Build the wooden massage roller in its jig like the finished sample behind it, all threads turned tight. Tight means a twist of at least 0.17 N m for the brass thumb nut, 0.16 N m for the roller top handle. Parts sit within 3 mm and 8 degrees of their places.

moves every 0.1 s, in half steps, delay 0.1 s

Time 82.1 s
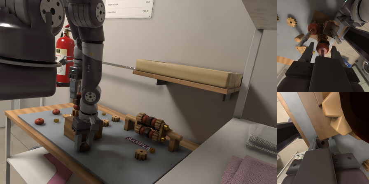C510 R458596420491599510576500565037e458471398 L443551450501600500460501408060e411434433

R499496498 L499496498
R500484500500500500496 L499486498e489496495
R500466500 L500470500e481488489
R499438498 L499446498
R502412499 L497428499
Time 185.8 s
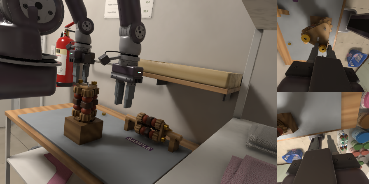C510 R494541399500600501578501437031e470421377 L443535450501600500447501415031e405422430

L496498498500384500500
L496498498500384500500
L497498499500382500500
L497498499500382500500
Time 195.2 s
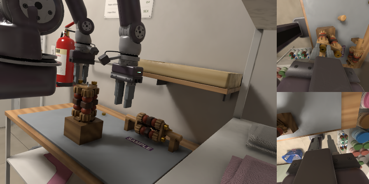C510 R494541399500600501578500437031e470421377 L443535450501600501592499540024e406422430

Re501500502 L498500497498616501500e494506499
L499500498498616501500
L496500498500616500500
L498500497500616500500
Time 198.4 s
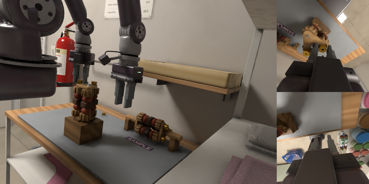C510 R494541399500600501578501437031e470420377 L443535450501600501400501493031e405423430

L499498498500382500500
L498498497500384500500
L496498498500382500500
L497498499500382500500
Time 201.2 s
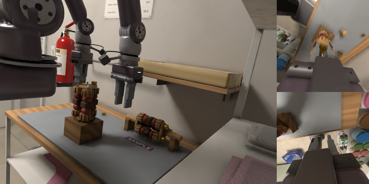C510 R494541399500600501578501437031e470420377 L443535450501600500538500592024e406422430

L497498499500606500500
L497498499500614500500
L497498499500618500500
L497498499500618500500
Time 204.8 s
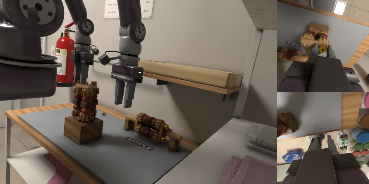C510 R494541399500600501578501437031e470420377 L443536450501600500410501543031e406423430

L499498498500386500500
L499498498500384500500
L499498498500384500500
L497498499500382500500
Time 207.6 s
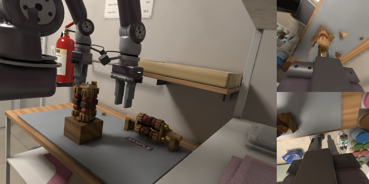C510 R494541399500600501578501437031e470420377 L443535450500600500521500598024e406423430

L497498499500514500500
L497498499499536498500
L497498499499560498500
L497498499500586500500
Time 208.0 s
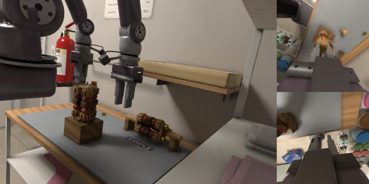C510 R494541399500600501578501437031e470420377 L443535450501600500544500590022e406423431

L497498499500606500500
L497498499500616500500
L497498499500620500500
L499498498500618500500
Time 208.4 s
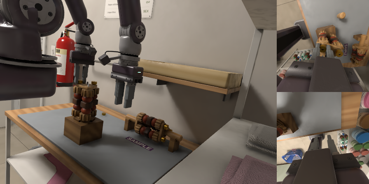C510 R494541399500600501578501437031e470420377 L443536450501600500595499530022e406423430

L499498498500618500500
L497498499499620498500
L497500499499618498500
L499498498500618500500
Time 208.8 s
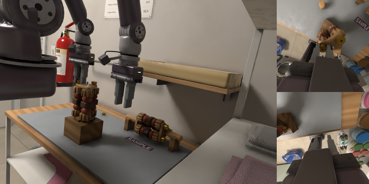C510 R494541399500600501578501437031e470420377 L443536450501600500586499449022e406422431

L499500498500620500500
L499500498500620500500
L497500499500618500500
L499500498500620500500
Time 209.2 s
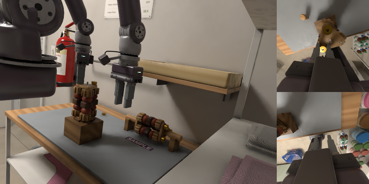C510 R494541399500600501578500437031e470420377 L443536450501600500517500401022e406423430

L499500498500620500500
L499500498500620500500
L499500498500618500500
L499500498500620500500
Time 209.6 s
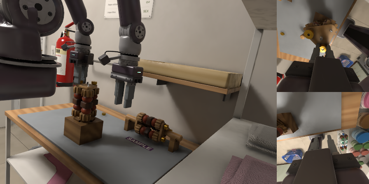C510 R494541399500600501578500437031e470420377 L443536450501600500436501423022e406423430

L499500498500618500500
L496500498500620500500
L496498498500612500500
L496498498500574500500
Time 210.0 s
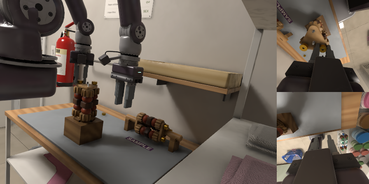C510 R494541399500600501578501437031e470420377 L443536450501600500400501495025e406422430

L496498498500530500500
hold
L497498499500500500490
L497498499500504500500
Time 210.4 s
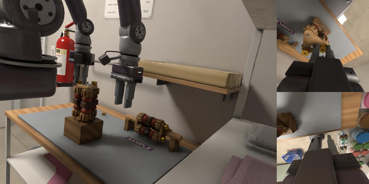C510 R494541399500600501578501437031e470420377 L443536450501600500400501508024e406422430

L497498499500526500500
L496498498500546500500
L496498498500536500500
hold
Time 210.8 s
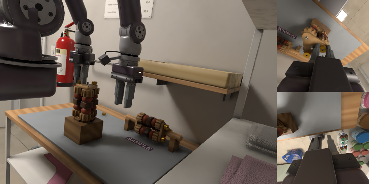C510 R494541399500600501578501437031e470420377 L443536450501600500405501530023e406422430

hold
hold
L497498499500524500500
L497498499500546500500
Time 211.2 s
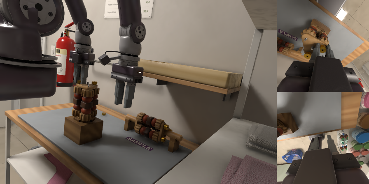C510 R494541399500600501578501437031e470420377 L443536450501600500407501536022e406422430

L497498499500536500500
L497498499500516500500
hold
hold
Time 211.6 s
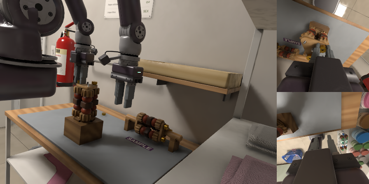C510 R494541399500600501578501437031e470420377 L443536450501600500413501550022e406422430

L497500499500502500510
L497500499500502500508
L497496499
L497484499
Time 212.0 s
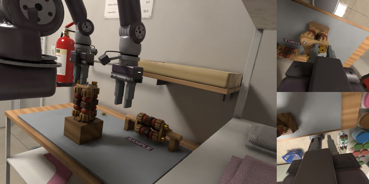C510 R494541399500600501578501437031e470420377 L443536450501600500414501550030e406422431

L498470501
L499458506500492500500
L501454516498482501500
L507468541496470501500
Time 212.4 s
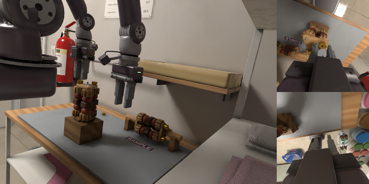C510 R494541399500600501578501437031e470420377 L443528452501600500411501545030e402419429

L511492564494460502500
L515520581492446503500
L517538587492436503500
L517548584491430501500
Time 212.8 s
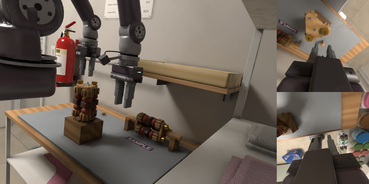C510 R494541399500600501578501437031e470420377 L446530467500600494401501511030e407425440

L516550578490426499500
L515552574491424497500
L516554571492422496500
L517556573494420494500
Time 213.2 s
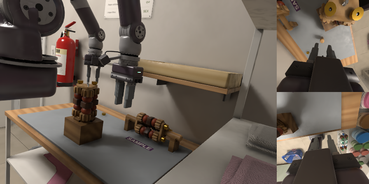C510 R494541399500600501578501437031e470420376 L450541483506599487409500458030e411437454

L517556573493418493500
L518556572495418492500
L517558570495420492500
L517558573496422491500
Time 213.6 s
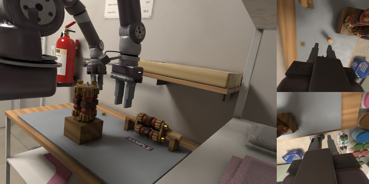C510 R494541399500600501578501437031e470420376 L454553498518598489447500415030e412450465

L518560574498422489500
L517562577500424488500
L517564577502426489500
L514566577503430491500
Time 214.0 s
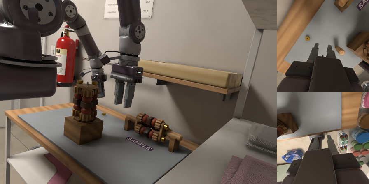C510 R493541399500600501578500437031e470420376 L458566515529596499498500400030e411465472

L515564574503438491500
L512558566504450492500
L510548556504464495500
L506532539504476495500
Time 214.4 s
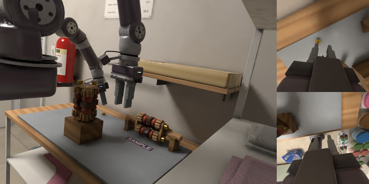C510 R494541399500600501578500437031e470420376 L461578529531594511534500406030e412482476

L503520522502486496500
L501508509
L501502502502498499500
hold
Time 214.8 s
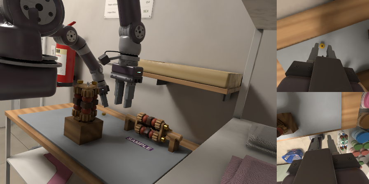C510 R493541399500600501578500437031e470420376 L462581532532594514540500408030e412487477

hold
hold
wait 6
L499504498501500502511
L501512497
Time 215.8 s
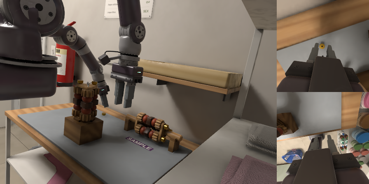C510 R493541399500600501578500437031e470420376 L462581532532594514540500408035e412487476

L501522497
L499530498
L498534497
L499532498
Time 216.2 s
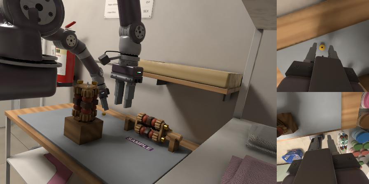C510 R494541399500600501578500437031e470420376 L462587532531594514540501408041e412494476

L499528498
L499526498
L499520498
L499512498
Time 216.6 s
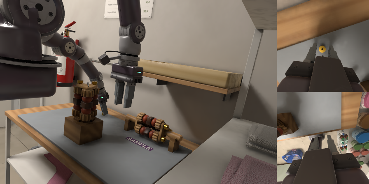C510 R494541399500600501578500437031e470420376 L462593532532594514540501408041e411501475

hold
L497500499
hold
hold
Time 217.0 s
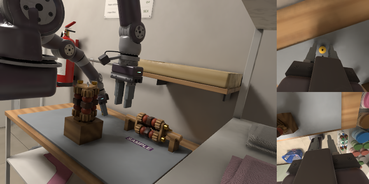C510 R494541399500600501578500437031e470420376 L462594532532594514540501408041e411503475

L499496498502500499478
hold
L499498496500500500500
hold
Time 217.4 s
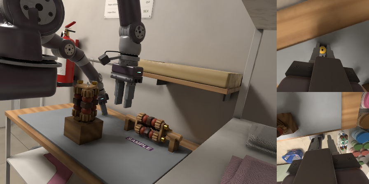C510 R494541399500600501578500437031e470420376 L462594532532594515540501408023e411502475

L498496497
L498486497
L498468497
L498440494500504500500
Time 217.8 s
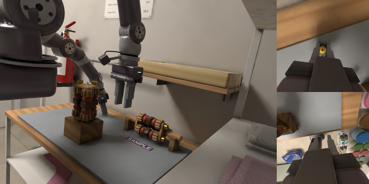C510 R494541399500600501578500437031e470420376 L462591532532594515540501408023e411498475

L498414487500508500500
L497394471498514501500
L497386452498520501500
L498384435498524501500
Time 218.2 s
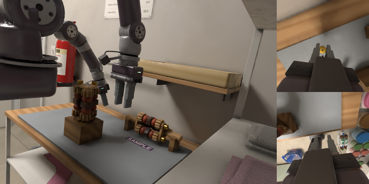C510 R493541399500600500578500437031e470420376 L462572527533594512531502405023e412474475

L496392421497526499500
L496400410497526499500
L495408405498528501500
L495414401498530501500
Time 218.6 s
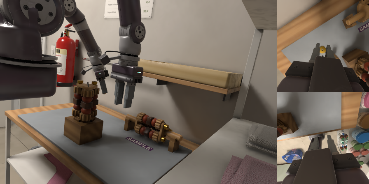C510 R494541399500600500578500437031e470420377 L461551509535593507514502401023e410450465

L496422395498532501500
L494428389498532501500
L495432386498530501500
L494436385497530499500
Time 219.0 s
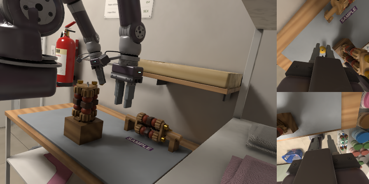C510 R494541399500600500578500437031e470420377 L460536487535594500492502400023e406434452

L493440380496530501500
L492446378497528502500
L494452377498528501500
L495460379497524499500
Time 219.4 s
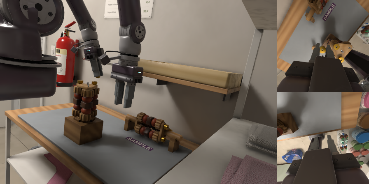C510 R494541399500600500578500437031e470420377 L458525463534594492473502404023e401422437

L494470385497520499500
L492484400498516501500
L493496421498512501500
L496508450497508499500
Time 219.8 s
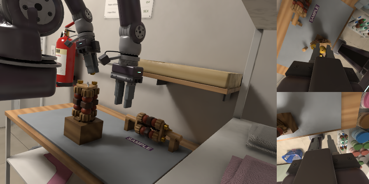C510 R494541399500600501578500437031e470421377 L457522442532594488462501407023e397418426

L499512472
L498510489500502500500
hold
hold
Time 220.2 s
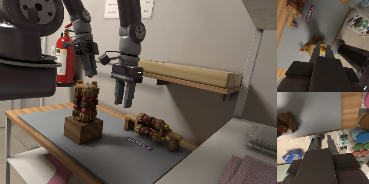C510 R494541399500600501578501437031e470420377 L457524439532594487460501408023e398418426

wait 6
L496504501
L494512502
L494524502
L494530499
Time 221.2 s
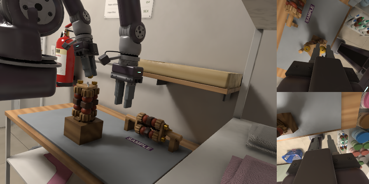C510 R494541399500600501578501437031e470420377 L457526439532594487460501408023e399420426

L497528499
L497520499
L497516499
L497512499
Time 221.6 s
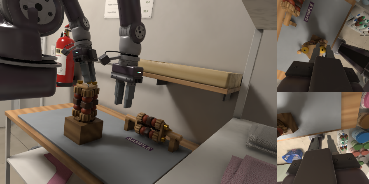C510 R494541399500600501578501437031e470420377 L456532440532594487460501408023e401423428

L499506498
hold
hold
L498500497499516498500
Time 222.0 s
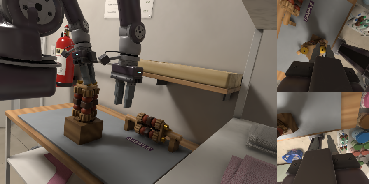C510 R494541399500600501578500437031e470420377 L456533440532594487460501408023e401423428

L498500497499530498500
L497500495500536500500
L497500495500536500500
L497500495500536500500
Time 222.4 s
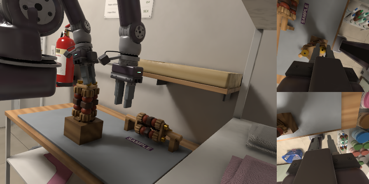C510 R494541399500600501578500437031e470420377 L456533439529594481443501418023e402425430

L497500495500536500500
L497500495500536500500
L496500498500534500500
L496500498500522500500
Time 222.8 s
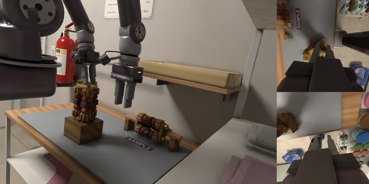C510 R494541399500600501578500437031e470420377 L456533439523594474424501435023e404426432

hold
hold
L499500498500500500510
L499500498500500500508
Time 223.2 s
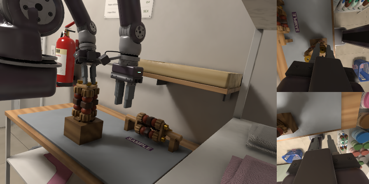C510 R494541399500600501578501437031e470420377 L456533439521594473420501441023e405426432

hold
hold
L497498499501500502500
L496500501510500508500
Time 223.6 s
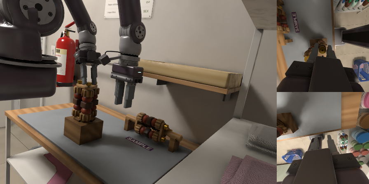C510 R494541399500600501578501437031e470420377 L456533439521594473419501441031e405427432

L494502502520500513500
L494502502525500517500
L495502503527500518500
L493502504526500521500
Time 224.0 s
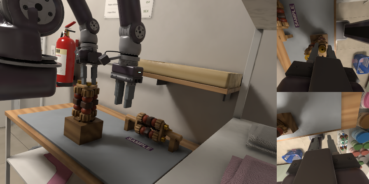C510 R494541399500600501578500437031e470420377 L455534440510599488419501441031e408425428

L496500505525498520500
L498498504517494511500
L497498502507486503500
L496500501501464502500
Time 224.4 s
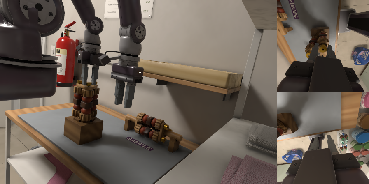C510 R494541399500600501578501437031e470420377 L455534440501600500422501437031e410425425

L496500498500440500500
L498498497500412500500
L497498499500392500500
L497498499500382500500
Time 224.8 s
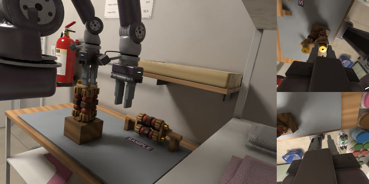C510 R494541399500600501578501437031e470420377 L455534440501600500470501405031e411425425

L497498499500378500500
L497498499500378500500
L497500499500378500500
L499498498502380499500
